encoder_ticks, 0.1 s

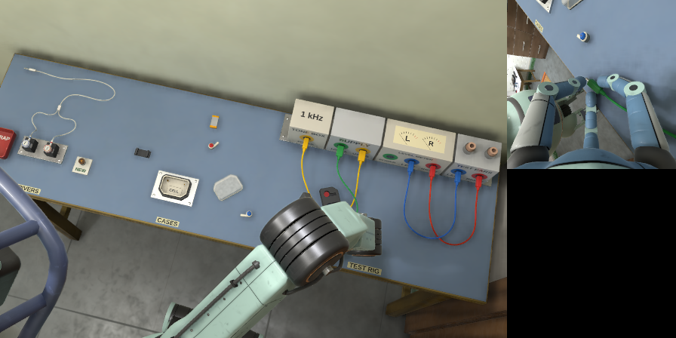R joints 35 39 111 -140 -64 -167, 322 -95 19, -10 69 -71, 11 -71 -70, 21, tips 0 -18 147, 17 9 146, -16 9 146. Torso joints 234. Base. Camera 35 -135 1323, 31 11 -94, 34 -94 1
2442,2495,3307,458,1318,153,21,0,-18,147,17,9,146,-16,9,146,234,0,0,2048

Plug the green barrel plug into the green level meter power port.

2440,2499,3307,460,1322,151,13,0,-13,147,13,8,146,-12,7,146,234,0,0,2048
